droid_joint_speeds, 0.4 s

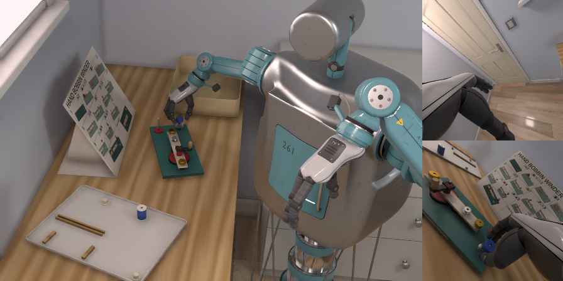R joints -51 22 75 78 93 -63 -63, -15 -672 65, 0 0 -100, 93 -36 0, 33, tips 15 23 124, 24 71 126, 7 71 125. L joints 106 56 -51 116 84 -111 54, 426 267 504, 0 0 -100, -100 0 0, 96, tips 15 12 123, 21 -106 124, 4 -106 125. Torso joints 343. Base. Camera 1133 766 1188, -56 -62 -55, -76 65 5

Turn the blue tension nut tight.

[0.14, 0.89, -0.26, -1.34, 0.28, -1.18, -2.10, 0.80, 0.000, 0.010, 0.003, 0.000, -0.017, 0.000, 0.000, -0.017, 0.000, 0.00, 0.00, 0.00, 0.00, 0.00, 0.00, 0.00, 0.00, 0.000, 0.000, 0.000, 0.000, 0.000, 0.000, 0.000, 0.000, 0.000, 0.000, 0.000, 0.000, 0.000]
